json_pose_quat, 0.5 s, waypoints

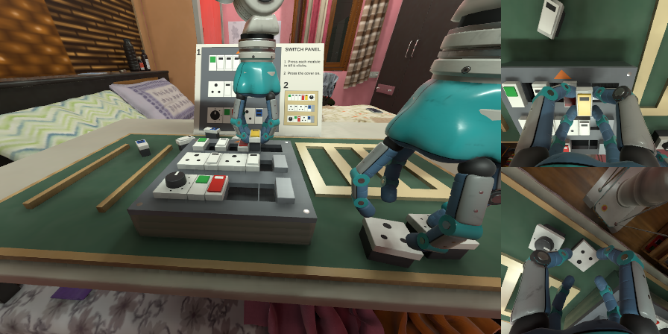R 339 -100 73, 1 1 -100, 1 100 1, 50, tips 0 -32 123, 31 0 123, 0 31 123, -31 0 123. L 501 95 85, -1 0 -100, 82 -57 -1, 29, tips 0 21 122, 22 0 122, 0 -22 122, -21 0 122. Camera 165 22 208, 84 21 -50, 24 -97 0
{"right": {"position": [0.339, -0.100, 0.073], "rotation": [0.007, 0.004, 1.000, 0.005], "gripper": 0.050, "thumb": [0.000, -0.032, 0.123], "index": [0.031, 0.000, 0.123], "middle": [0.000, 0.031, 0.123], "ring": [-0.031, 0.000, 0.123]}, "left": {"position": [0.501, 0.095, 0.085], "rotation": [0.003, -0.886, -0.464, 0.002], "gripper": 0.029, "thumb": [0.000, 0.021, 0.122], "index": [0.022, 0.000, 0.122], "middle": [0.000, -0.022, 0.122], "ring": [-0.021, 0.000, 0.122]}}

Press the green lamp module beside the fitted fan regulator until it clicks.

{"right": {"thumb": [0.000, -0.032, 0.124], "ring": [-0.032, 0.000, 0.123]}, "left": {"position": [0.501, 0.095, 0.080], "rotation": [0.003, -0.886, -0.464, 0.001], "gripper": 0.040, "thumb": [0.000, 0.027, 0.123], "index": [0.027, 0.000, 0.122], "middle": [0.000, -0.027, 0.122], "ring": [-0.027, 0.000, 0.123]}}
